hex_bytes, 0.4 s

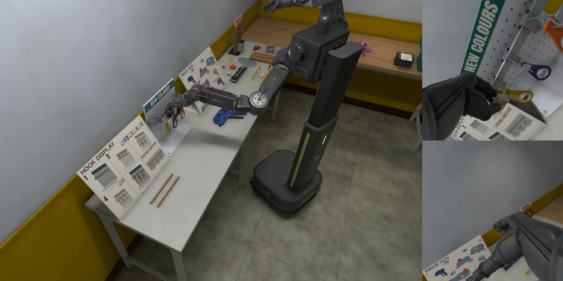R 327 601 1696, -79 54 -29, -30 7 95, 81, tips 13 -10 103, 18 89 104, 3 90 105, -11 90 102, -24 88 86. L -202 910 1086, -28 90 -33, 89 11 -44, 5, tips 13 -32 103, 21 -49 105, 6 -49 105, -9 -36 47, -19 -35 42. Base. Camera 1154, 0 70 71, 100 0 0

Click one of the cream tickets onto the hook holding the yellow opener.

7FE7FD7FB800800800000800800800800800800800800800800800800800800800815800824800800800FFF7F480380A800800800800800800800800800800800800800800800
